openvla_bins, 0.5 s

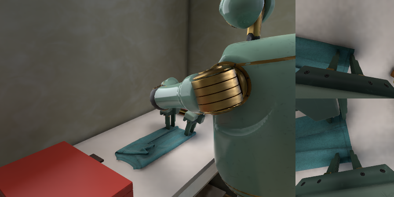R 200 160 1128, -18 86 48, 67 -25 70, 32. L 117 140 1201, 4 95 31, 67 -25 69, 32. Base. Camera 1312, -3 -95 -32

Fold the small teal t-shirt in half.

127 130 128 128 128 128 67 127 131 128 128 128 128 66 128 128 128
